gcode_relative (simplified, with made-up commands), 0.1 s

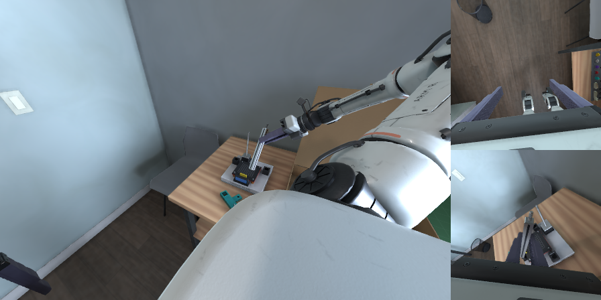R 252 -667 243, 77 1 -64, -42 -74 -52, 19. L 479 95 192, 0 0 -100, 0 -100 0, 128. Base. Head -60 34. Camera 114 -77 591, 41 -72 -57, -87 -50 0

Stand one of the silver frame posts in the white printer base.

T1 G91 G1 X19.3 Y-4.0 Z-0.9 A-4.9 B-0.7 C4.1 S8.8
